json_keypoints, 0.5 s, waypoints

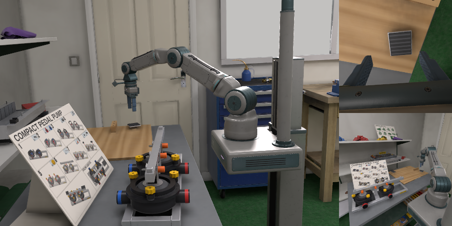R 555 -467 995, 0 0 -100, 31 -95 0, 79. Base. Camera 465 1494 1399, -6 -97 -22, -100 7 -4
{"arm": {"points": [555.2, -466.9, 1114.7, 540.1, -419.7, 994.6, 570.6, -514.2, 994.7]}, "base": [0.0, 0.0, 0.000]}

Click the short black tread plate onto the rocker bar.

{"arm": {"points": [554.8, -482.3, 1074.8, 540.1, -435.6, 954.4, 570.5, -530.2, 955.1]}}
